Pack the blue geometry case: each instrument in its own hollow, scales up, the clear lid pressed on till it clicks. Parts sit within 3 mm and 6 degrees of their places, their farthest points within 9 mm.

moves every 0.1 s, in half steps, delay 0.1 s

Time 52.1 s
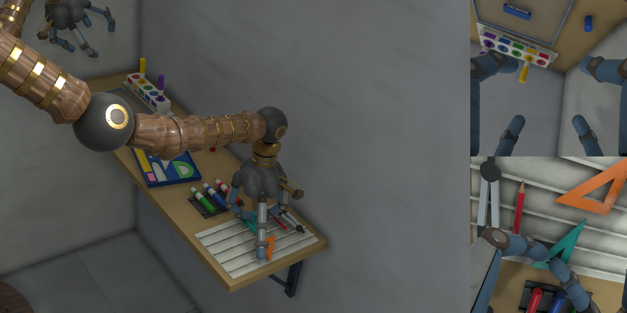C535 R537749539500600500400500491008t500485663i643500660m500513662r354500658e454650483 L411699673543581540415551487115t500567679i567500679m500433679r433500679e366672546

Rm499501501
Rt500503500i503500497m499499501
Rt500505500m500496501
Rt500501499
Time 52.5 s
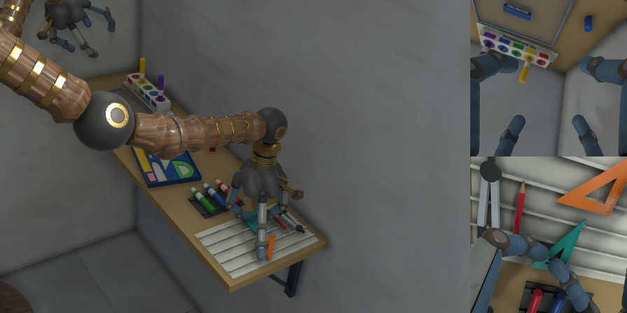C535 R538749539500600500400500491005t500488663i643500660m500512662r354500658e454650483 L411699673543581540415551487115t500567679i567500679m500433679r433500679e366672546

Rt500501499i503500497m501500500
Rt500502498i502500498m500498497r501500501
Ri500500499m500499498r503500502
Rt500502499i500500499r504500503
Ri501500499r504500503
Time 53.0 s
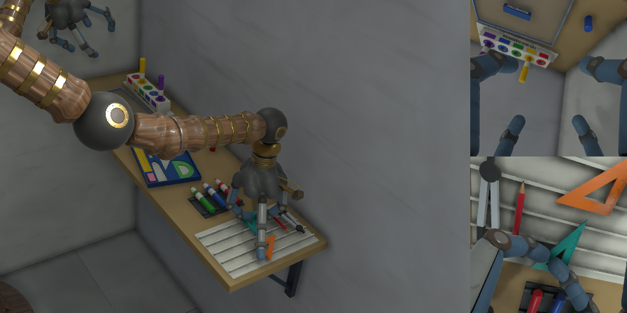C535 R538749539500600500400500491005t500488663i640500663m500512662r357500660e454650483 L411699673543581540415551487115t500567679i567500679m500433679r433500679e366672546

Ri502500498r505500504
hold
R495490502
R490478506
